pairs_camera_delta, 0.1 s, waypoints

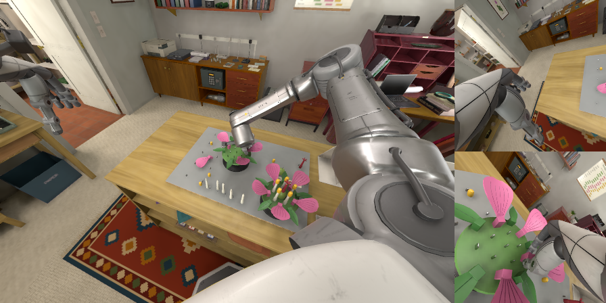R 105 -5 810, 20 66 73, 17 -75 63, 3, tips 16 36 133, 17 63 135, 7 49 68, -11 46 60. L -398 -92 375, 0 68 73, 42 66 -62, 104, tips 9 10 133, 25 -112 135, 6 -113 135, -11 -113 131. Base. Head -25 47. Camera 695, 0 -68 -73

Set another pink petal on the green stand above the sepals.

R: position x=+0 y=-1 z=-1 rotation rx=-0.3 ry=+0.0 rz=+0.0 grip=-3 thumb thumb_x=+0 thumb_y=-1 thumb_z=+0 index index_x=+0 index_y=+1 index_z=+0 middle middle_x=+0 middle_y=+0 middle_z=+0 ring ring_x=+0 ring_y=-1 ring_z=+1 | L: position x=+0 y=-1 z=+1 rotation rx=+0.0 ry=+0.0 rz=+0.0 | base forward=+0 left=+0 turn_left=+0.0 | head pan=-0.7 tilt=+0.0
